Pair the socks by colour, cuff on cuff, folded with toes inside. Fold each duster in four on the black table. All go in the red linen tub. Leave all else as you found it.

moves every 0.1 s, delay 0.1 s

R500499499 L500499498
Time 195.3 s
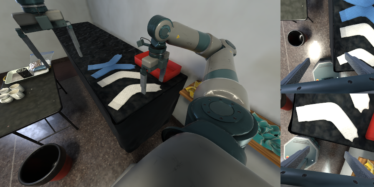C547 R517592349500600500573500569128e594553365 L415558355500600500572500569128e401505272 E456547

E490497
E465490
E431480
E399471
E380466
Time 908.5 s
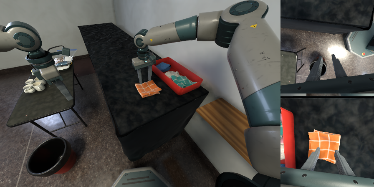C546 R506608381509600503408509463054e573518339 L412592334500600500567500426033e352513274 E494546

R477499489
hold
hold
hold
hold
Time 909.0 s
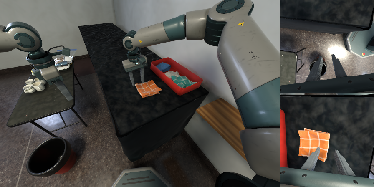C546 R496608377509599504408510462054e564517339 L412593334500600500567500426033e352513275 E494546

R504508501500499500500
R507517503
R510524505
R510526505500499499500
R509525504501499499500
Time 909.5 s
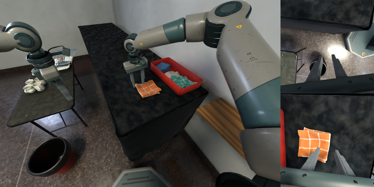C546 R498612378509599504408510461054e565520340 L412592334500600500567500426033e352513275 E494546

R507523504
R506521502501499499500
R505519501
R504517501
R502516500
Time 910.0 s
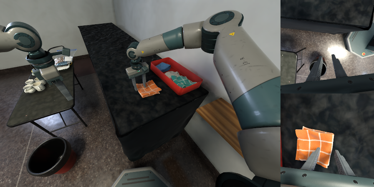C546 R500622379511599505409512460054e565525342 L412593334500600500567500426033e352513274 E494546

R501515500
R501514499
R501511499
R501508499500500500493
R501505499
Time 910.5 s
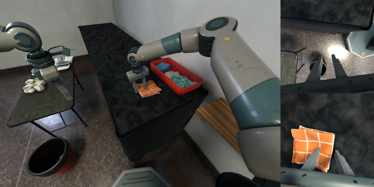C546 R501628379511599505409512460054e565529343 L412593334500600500567500426033e352513274 E494546

R502502500501500499494
R503501500
R504501501501500499493
R505501501
R506501502501500499490
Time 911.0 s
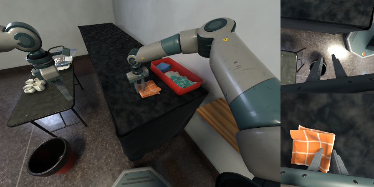C546 R501629380512599505409513460034e565529343 L412593334500600500567500426033e352513275 E494546

R507501502501500498490
R507501502501500498495
R508501502
R508501502501500498490
R508501502501500498490
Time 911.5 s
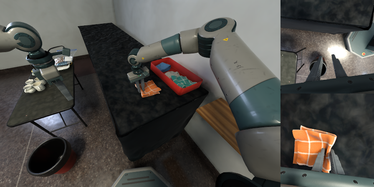C546 R502629380513599506410514460020e565529343 L412593334500600500567500426033e352513275 E494546

R507501502501500498494
R506501502
R506502501500500499495
R506502501500500499500
R505503500500500499500
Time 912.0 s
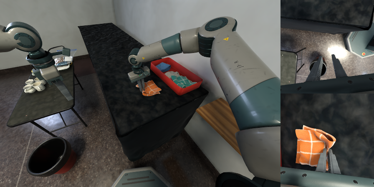C546 R504629382515599507410517460007e565528343 L412593334500600500567500426033e352513275 E494546

hold
hold
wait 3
R505494500501500499500
R507484501501500498500
R509475502501500497500e499484496
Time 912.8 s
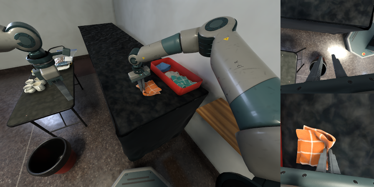C546 R505628382516598507410517460006e565528343 L412593334500600500567500426033e352513275 E494546

R508470503e500481495
R509467503501500497500
R509466503
R510467503501500497500
R511467503
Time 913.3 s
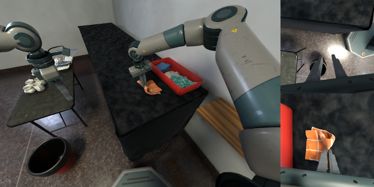C546 R508618383519598508411521460004e566521341 L412592334500600500567500426033e352513274 E494546

R511467503501500497500
R511467503
R512465503502499497500
R513464503502499497500
R514461503502498496500
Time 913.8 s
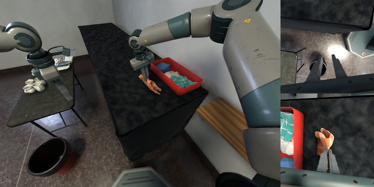C546 R511607384522597509411524461004e568514338 L412593334500600500567500426033e352513274 E494546

R515460503502498496500
R515458502502498496500
R516458502502498496500
R517459501
R519461501501498496500e505480489
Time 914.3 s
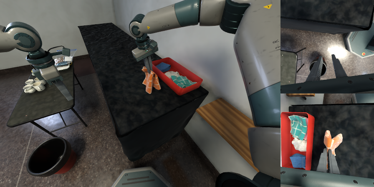C546 R517590386527595513414530459004e570506334 L412593334500600500567500426033e352513274 E494546

R520465501501498496500
R521469502502498496500
R523476503502499496500
R524482503502499496500
R526490504
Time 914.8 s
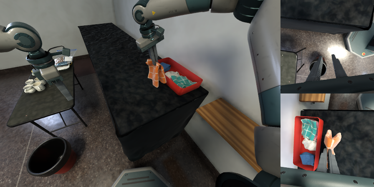C546 R524577387531594516416535458004e574499330 L412593334500600500567500426033e352513275 E494546

R528494505
R532497506
R535499507
R539499508
R542500510
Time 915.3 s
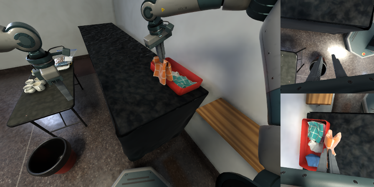C546 R534575389533593517417537458004e581498328 L412593334500600500567500426033e352513275 E494546

R545500511
R549500512e529506493
R552500513e530506492
R555500514e530507492
R557500516e531509492
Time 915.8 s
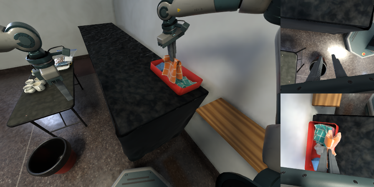C546 R552575394533593517417537457004e592500325 L412593334500600500567500426033e351513274 E494546

R560500517e531511492
R562501518e530512492
R565501518e529514492
R567501519
R565501518e529523494
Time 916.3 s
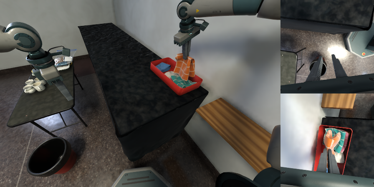C546 R572576400533593516417537457004e605504322 L412593334500600500567500426033e351513275 E494546

R549501513e522521497
hold
hold
hold
hold
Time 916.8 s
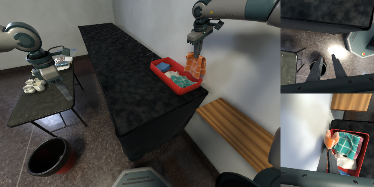C546 R592576405533593517417537458004e613509320 L412592334500600500567500426033e351513274 E494546

hold
hold
hold
hold
hold
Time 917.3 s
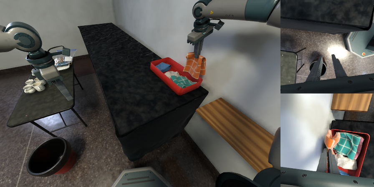C546 R592576405533593517417537458004e613510320 L412592334500600500567500426033e351513274 E494546

hold
hold
hold
hold
hold
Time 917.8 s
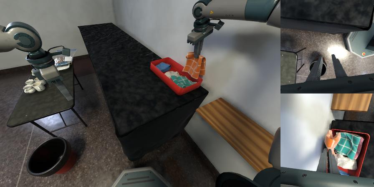C546 R592576405533593517417537458004e613509320 L412592334500600500567500426033e351513274 E494546

hold
hold
hold
hold
hold
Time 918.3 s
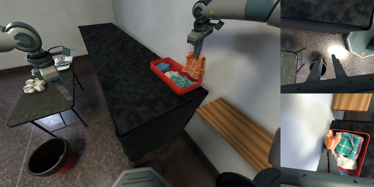C546 R592576405533593517417537458004e613509320 L412592334500600500567500426033e351513275 E494546

hold
hold
hold
hold
hold
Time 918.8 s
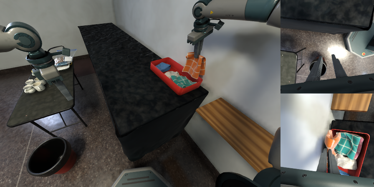C546 R592576405533593517417537458004e613509320 L412592334500600500567500426033e351513275 E494546

hold
R496499498
R491500498
R488501498
R487502498
R490503498
R492504498
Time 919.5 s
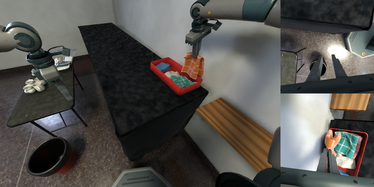C546 R589577405533593517417537458004e612509321 L412592334500600500567500426033e351513275 E494546

R496506498
R498509498
R500512499
R501515499
R502514500
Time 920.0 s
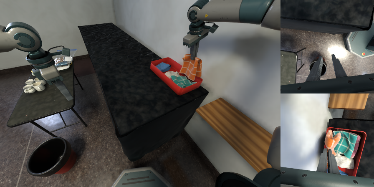C546 R587580405533593517417537458004e611510322 L412592334500600500567500426033e351513275 E494546

R503513500
R505509501501499500500
R507506502
R511503504501499499500
R514502506501500498500
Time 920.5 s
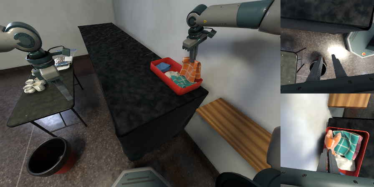C546 R589584405533593517418537457004e612513322 L412592334500600500567500426033e351513274 E494546

R516501507
R516501507501500498500
R514501506501500498500
R511502504
R506503502501500499500
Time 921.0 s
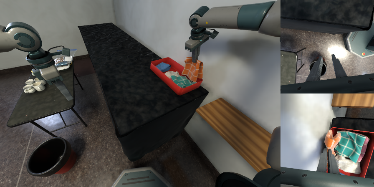C546 R594585408535592518418539458004e613514322 L412592334500600500567500426033e351513274 E494546

R501506500
R497509498
R494512496500500501500
R493514495
R492514494499500502500
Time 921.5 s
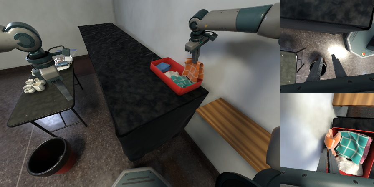C546 R595588409536591519419540458004e613516323 L412592334500600500567500426033e351513274 E494546

R491514494
R489513494499500502500
R488513493
R486512492499500502500
R486512491
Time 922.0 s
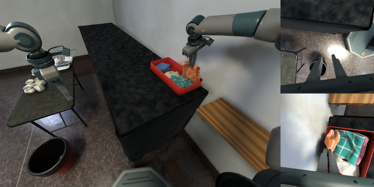C546 R592594407534592518418538458004e614518324 L412592334500600500567500426033e351513274 E494546

R485512491499500502500e494501504
R484512490e494501504
R483512490499500502500
R483511490499500502500
R483512490499500502500
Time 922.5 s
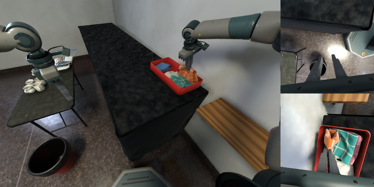C546 R585599404532593517417536457004e612518324 L412592334500600500567500426033e351513274 E494546

R484512490499500502500
R484512490499500503500
R483512490498500503500
R483512490498500504500
R483512490498500504500
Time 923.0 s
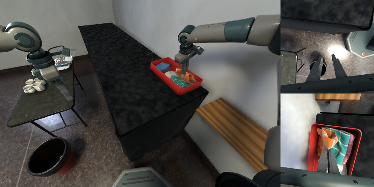C546 R579604400529594515416533457004e612520326 L412592334500600500567500426033e351513274 E494546

R484513490498500504500
R484513491
R485513491498500503500
R485514492498500504500
R487515492498500504500
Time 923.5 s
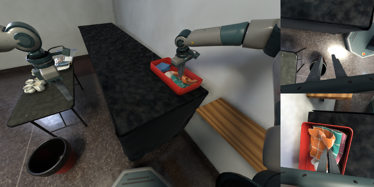C546 R572609397525596513415528456004e611523327 L412592334500600500567500426033e351513275 E494546

R488516492498500505500
R489516493
R492512495499500503500
hold
hold
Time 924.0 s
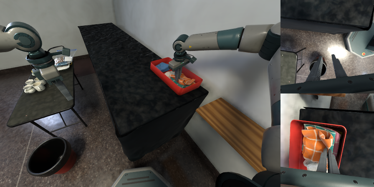C546 R567616395520597510413523456004e611526328 L412592334500600500567500426033e351513274 E494546

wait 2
R501499499
R500499498
R497500497500500499500
R495501496501500498500
R494502496
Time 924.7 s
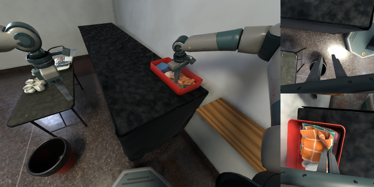C546 R567616394520598510413522455004e611527328 L412592334500600500567500426033e351513274 E494546

R495502496501500498510
R496502497500500500505
R498501498500500501512
R499501498499500502500
R499500498499500503511
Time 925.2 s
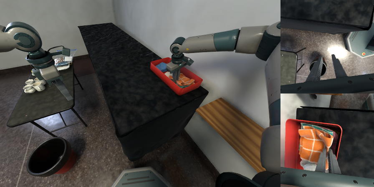C546 R565617393522597511414524456009e609526329 L412592334500600500567500426033e351513274 E494546

R499500498499500503500
R499499498498500504500
R499499499498500505500
R499497499497500506500
R499496499497500506500
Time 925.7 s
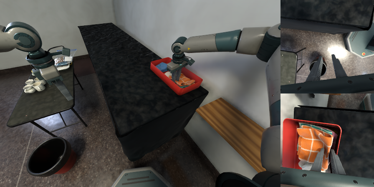C546 R564618393517598509413519455024e611527329 L412592334500600500567500426033e351513274 E494546

R499494499497500506504
R500492499
R501489499498500504506e501495498
R502483500e500493498
R504478500499500503500
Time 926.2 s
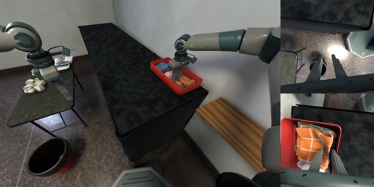C546 R564616393511599506412512455030e613528327 L412592334500600500567500426033e351513274 E494546

R505473501499500502500
R506468502499500502504
R506464503499499502500
R507459503499500502500
R508456503498500502500
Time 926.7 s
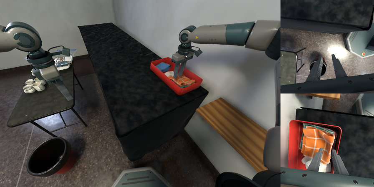C546 R566606394507600504411508454034e614524325 L412592334500600500567500426033e351513274 E494546

R508459502499500502500
R505471501
R503485500500500501503
hold
hold
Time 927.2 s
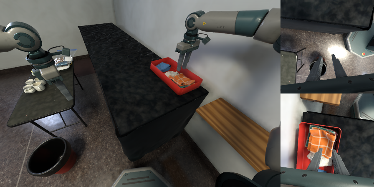C546 R568593395504600503411505454037e615520324 L412592334500600500567500426033e351513275 E494546

hold
hold
hold
R493494490500495500508 L502495499500501500510
R487489481499490500517 L503490499500502500519
R481484473499486500500e501489495 L504487498500503500500
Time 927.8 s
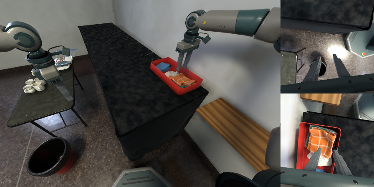C546 R568592395504600503412505454045e615519323 L412592334500600500567500426044e351513274 E494546

R479482470499484500510e502488494 L504485498500503500510
R478482469499484501500e501487494 L505485498500503500500
R477482469499484501509e501490495 L505485499500504500509
R477483469499484501500e500491496 L505486499500504500500
R477482469499483501509 L505486499500504500509
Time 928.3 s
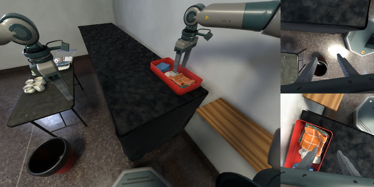C546 R559585383503600503424504435073e616515320 L414587333500600500563500423071e352510275 E494546

R477482469499483501500 L505485499500504500500
R478482469499483501509 L505485499501504500510
R478482469498484501500 L505485499
R478482469498484501509 L505485498500503500509
R477482469498484500500 L505485498500504500500
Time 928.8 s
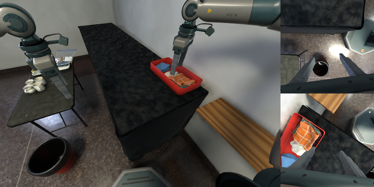C546 R551580373502600502439503421091e617511318 L415582333500600500560500420090e353508275 E494546

R477483469499483500510 L504486498500504500510
R477482469499483501500 L505486499500504500500
R478482469499484501509e493488498 L504485499500504500509e506491502
R478482469499484501500 L505485499
R478482469499484501509 L505485498500503500509
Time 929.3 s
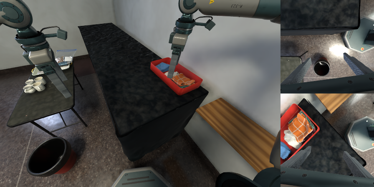C546 R541572360501600501459502409119e615508318 L417576333500600500555500417118e355506275 E494546

R478482469499484501500 L505485498500503500500
R479483470499484501500 L505486498500504500500
R485488478499488500500 L504489499
R491493486
hold
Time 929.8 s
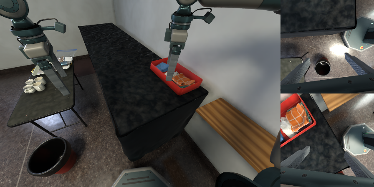C546 R533566350500600501479501402128e612503317 L419571333501600500552500414127e356503275 E494546

hold
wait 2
E506500
E526498
E555496
E588494
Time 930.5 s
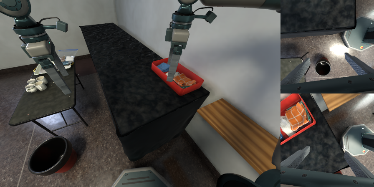C546 R536566348500600500477500403128e614503314 L422571335500600500549500413127e358503278 E496546

E618492
E642490
E657489
R500499499 E661488
E655489
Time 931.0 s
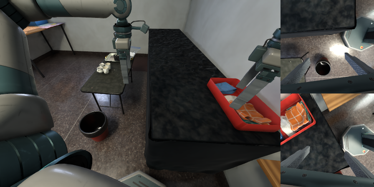C543 R596567306500600500426500432128e642504234 L495572360500600500492500400127e410504349 E530543

E639490
E614492
E582494
hold
hold
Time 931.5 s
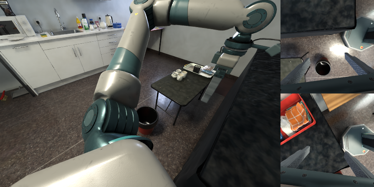C540 R624568225500600500400500496128e613505140 L581573331500600500429500429127e509505377 E570540

hold
hold
hold
hold
hold
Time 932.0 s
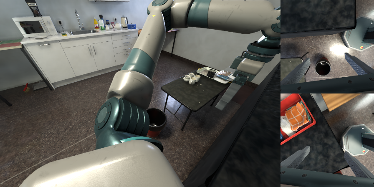C540 R623568215500600500400500503128e606505132 L588573324500600500424500435127e520505376 E574540

hold
hold
hold
hold
hold
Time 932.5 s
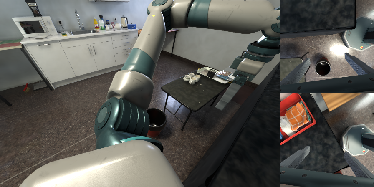C540 R623568215500600500400500503128e606505132 L588573324500600500424500435127e520505376 E574540

done
